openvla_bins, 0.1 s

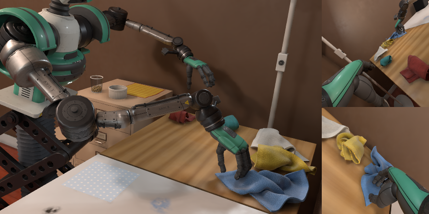R 199 178 944, -4 95 31, 91 17 -38, 28, tips 15 25 124, 21 68 125, 4 69 125, -13 69 122, -27 71 110. L 162 -92 1443, 16 99 7, -63 5 78, 96, tips 15 13 123, 21 -105 124, 4 -106 125, -13 -107 121, -27 -101 104. Base. Camera 670, 7 -94 -33

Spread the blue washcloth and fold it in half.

127 128 128 130 129 129 101 128 126 128 128 130 128 128 130 128 128 130 128 128 131 128 128 128 128 128 128 128 255 128 128 128 128 128 128 128 128 128 128 128 128 128 128 128 128 128 128
